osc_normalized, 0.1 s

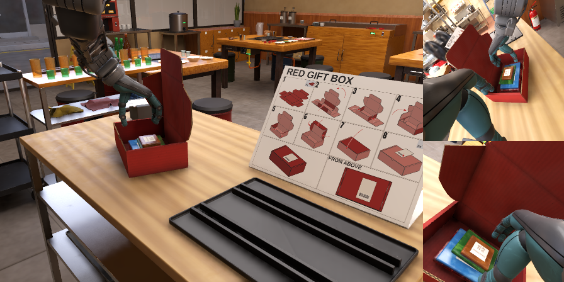R 95 -139 939, -1 -1 -100, 98 -18 -1, 70, tips 15 5 124, 21 90 125, 4 90 125, -13 89 122. L 69 106 1045, 1 2 -100, -42 91 1, 96, tips 15 13 123, 24 -104 125, 6 -107 125, -10 -40 66. Base. Camera -248 -1084 1262, 49 79 -37, 85 -53 -1

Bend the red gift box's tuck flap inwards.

[-0.041, -0.014, 0.038, 0.000, 0.000, 0.000, -0.44, 0.000, 0.000, 0.000, 0.000, 0.000, 0.000, 0.000, 0.000, 0.000, 0.000, 0.000, 0.000, 0.000, 0.000, 0.000, 0.000, 0.000, 0.000, -1.00, 0.000, 0.000, 0.000, 0.000, 0.000, 0.000, 0.000, 0.000, 0.000, 0.000, 0.000, 0.000, 0.000, 0.000, 0.000]
